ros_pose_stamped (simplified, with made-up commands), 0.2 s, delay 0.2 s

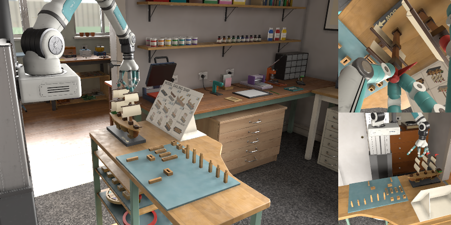R 497 329 314, 1 -6 -100, 100 5 1, 9, tips 0 -13 146, 94 -30 144, 7 10 146, -7 9 146, -100 -33 140. Base. Camera -27 -1207 703, 42 85 -31, 90 -44 2
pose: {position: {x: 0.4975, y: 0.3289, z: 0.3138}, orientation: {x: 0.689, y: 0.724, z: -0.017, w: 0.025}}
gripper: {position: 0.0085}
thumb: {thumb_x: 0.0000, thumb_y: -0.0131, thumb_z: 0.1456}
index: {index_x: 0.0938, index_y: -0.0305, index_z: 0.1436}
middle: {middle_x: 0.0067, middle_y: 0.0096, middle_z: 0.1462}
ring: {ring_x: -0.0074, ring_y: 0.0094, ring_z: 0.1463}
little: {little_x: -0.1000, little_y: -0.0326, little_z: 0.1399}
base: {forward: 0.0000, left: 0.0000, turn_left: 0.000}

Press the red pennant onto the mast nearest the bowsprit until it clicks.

pose: {position: {x: 0.4974, y: 0.3285, z: 0.3126}, orientation: {x: 0.689, y: 0.724, z: -0.017, w: 0.024}}
gripper: {position: 0.0071}
thumb: {thumb_x: 0.0000, thumb_y: -0.0141, thumb_z: 0.1457}
index: {index_x: 0.0942, index_y: -0.0308, index_z: 0.1432}
middle: {middle_x: 0.0067, middle_y: 0.0106, middle_z: 0.1461}
ring: {ring_x: -0.0084, ring_y: 0.0095, ring_z: 0.1462}
little: {little_x: -0.1005, little_y: -0.0325, little_z: 0.1402}
